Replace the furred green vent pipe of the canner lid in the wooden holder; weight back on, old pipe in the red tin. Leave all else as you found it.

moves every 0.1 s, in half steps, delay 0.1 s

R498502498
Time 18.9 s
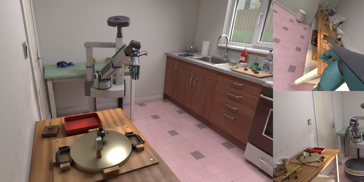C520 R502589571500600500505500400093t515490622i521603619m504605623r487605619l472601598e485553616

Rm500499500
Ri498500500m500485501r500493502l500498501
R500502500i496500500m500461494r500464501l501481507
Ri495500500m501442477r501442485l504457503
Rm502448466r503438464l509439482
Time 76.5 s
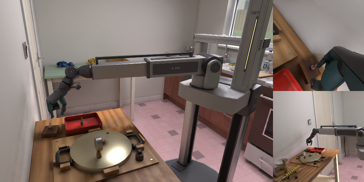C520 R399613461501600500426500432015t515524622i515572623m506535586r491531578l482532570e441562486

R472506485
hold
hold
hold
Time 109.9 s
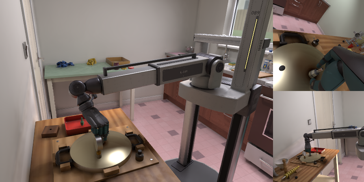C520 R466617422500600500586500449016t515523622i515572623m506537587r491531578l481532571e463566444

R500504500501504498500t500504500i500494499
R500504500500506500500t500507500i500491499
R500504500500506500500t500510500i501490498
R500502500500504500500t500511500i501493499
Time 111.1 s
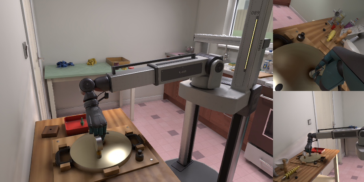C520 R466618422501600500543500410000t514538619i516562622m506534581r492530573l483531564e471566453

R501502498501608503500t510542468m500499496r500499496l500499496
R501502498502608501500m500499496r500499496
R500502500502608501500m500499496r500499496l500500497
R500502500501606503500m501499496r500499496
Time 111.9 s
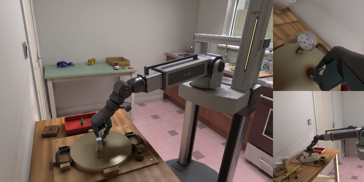C520 R467618422501600499409501459000t515538619i516562622m507532572r492528566l483530557e509565452

R498502499504574502500
R498502499502558501500t509541469r500501498
R497502501503542499500
R497500501503534499500
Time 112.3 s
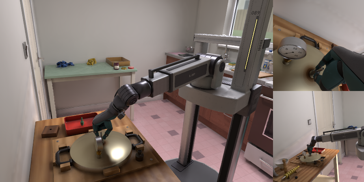C520 R467618422499600499400500509000t512538619i517562622m507532570r492529565l484531556e514566440

R499500502503532499500
R499502502501532498500
R498502504502534496500t514541469i511449465l500500501
R498500504502534496500
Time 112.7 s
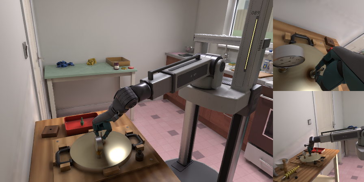C520 R467618421499600499405500533000t509539619i517562622m507532570r492529564l484531556e514566433

R500500504503534499500
R500500504503532499500t517541468
R500500504502532496500
R500500504502526496500
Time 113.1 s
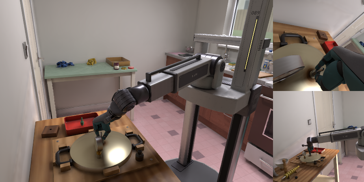C520 R467618421499600499416500554000t509539619i518561622m507532570r492529564l483531556e511566427

R500500504501518498500
R502500505501514498500
R503500504502512496500t518541468i511450466
R501500503502512496500
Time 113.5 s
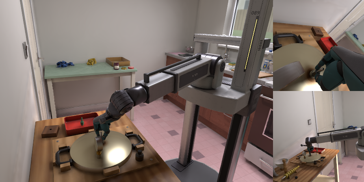C520 R467618421499600499424500565000t509539619i518561622m507532570r492529564l483531556e509566423

R502500505501512498500
R502500505501512498500t520541467
R500502500500498500500
hold
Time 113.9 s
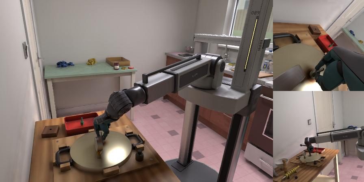C520 R466618421499600499428500569000t508538619i518561622m507532570r492529564l483531556e508566422

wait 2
Rt521542466i512451466
Rt519537475i508455473
Rt508515494i501482494
R499500502t500500499i500501500r500500501
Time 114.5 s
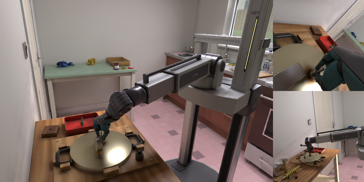C520 R466618421498600499426499567000t508538619i518561622m507532570r492529564l483531556e508566422

R502500501t501500500r500500501
Rt502500499i501502500r500500499
Rt501500500r500500499
R500498500t501498499i500501500
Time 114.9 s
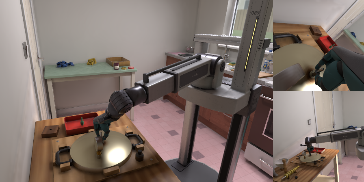C520 R466618421499600499426500567000t507536619i518564622m507532570r492529565l483531557e508566422

R500480500t502493501i499508501m500501504r500500503l500500502
R500456500t505489502i498512501m499502509l500500508
R508432498t505490503i498511501m499502511r499502509l499500506
R522418494501502498500t504494502i498505500m499502511l499501508
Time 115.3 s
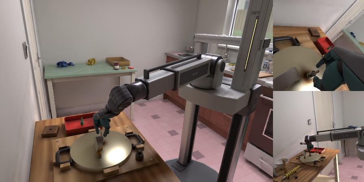C520 R467611421499600499426500568010t511528620i517573623m507533576r492529568l483531561e508561422

R552436485t503497501m500501503r499501506
R582468477i499498500m500501503r500501505l500501506
R598494472i500498500m500501503r500501503l500500505
R601506471501502498500i500497500m500501503r500501502l500501504
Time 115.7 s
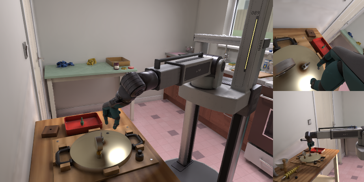C520 R480599417499600499427500568016t515524622i515576623m506535583r492531577l482532568e518550420

R602512472m500501503
R601516471i500497500m500501502
R585540474
R565566481499502497500
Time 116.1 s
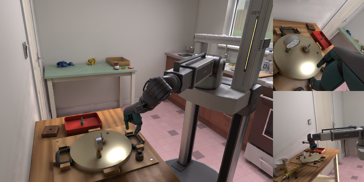C520 R500601412499600500427500569015t515524622i515573623m506536586r492532578l482533570e537551416

R538572489
R514562496
R502538501
R499514502501500498500
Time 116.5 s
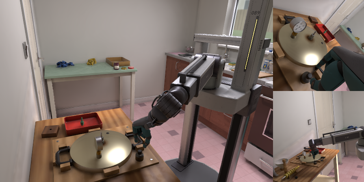C520 R509615409500600500428500569015t515524622i515571623m506536587r492532578l482533570e544562414

hold
hold
R498524499
R500544500
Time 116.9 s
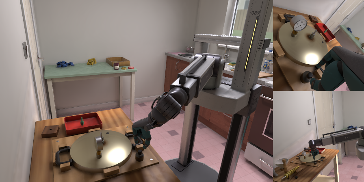C520 R509615409501600500428500569015t515524622i515571623m506536587r492532578l482533570e544563413

R499544502
R499536502
R498520499
R500508500
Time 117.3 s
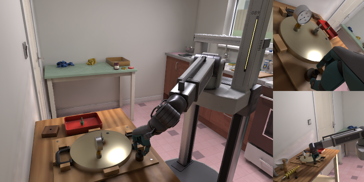C520 R509624409501600500428500569015t515524622i515571623m506536587r492532578l482533570e544570413

hold
hold
R497504501t500501500i500494499
Rt500504500i500491499
Rt500508500i500493499
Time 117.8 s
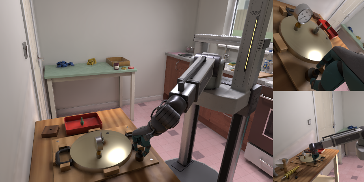C520 R509625409501600500428500569014t515524622i515570623m506536587r492532578l482533570e544571413

Rt500510500i500495499
Rt500504500i500503500
Rt500501499i500499500m500500499r500499498l501500499
Rt501504497i501493499m500498496r500499496l501499497
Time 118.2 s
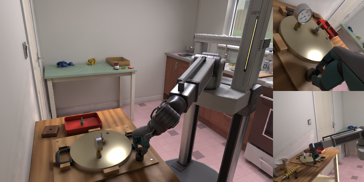C520 R509625409501600500428500569003t515532622i516564622m506536587r492532578l482533570e544571413

Rt502510496i502487497l502499496
Ri502488497m500498496r500499496l502499496
Rt501511497i502488497m500498496r500499496l502499496
Rt501512497m500498496r500499496l501499496
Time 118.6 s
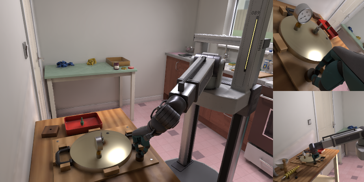C520 R509625409501600500428500569000t515532621i516561622m506534582r492530574l483531566e544571413

R499500502m500499496r500499496l501499496
R499496502m500499496r500499496l501499496
R498482499m501499496r500499496l501500497
R498462499m501499496r500499496l500500498
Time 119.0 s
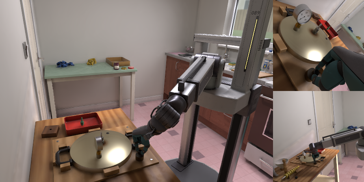C520 R509624409501600500428500569000t515533621i516561622m506532577r492529570l484530561e544571414

R500436500m500499496r500499496l500500498
R500416500
R497404501m500500497r500500496l500501499
R489402503
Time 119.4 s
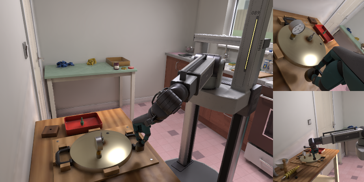C520 R509611409501600500428501569000t515533621i516561622m507531573r492528567l483530558e544560414

R462420511
R430444519m500501498r500501497l501500500
R409470525
R401490530
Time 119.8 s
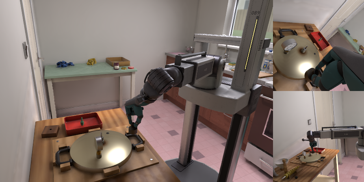C520 R499592412501600500428501569000t515533621i516561622m507532571r492529564l483531557e537545415

R398498531
R398502531
R401510530
R410522526
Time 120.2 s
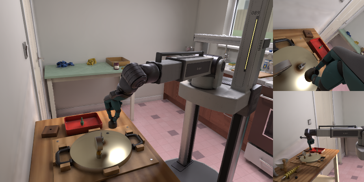C520 R477591419502600500428501569000t516533621i516561622m507532570r493529564l483531556e518543419

R441538515
R476548507
R496534503
hold
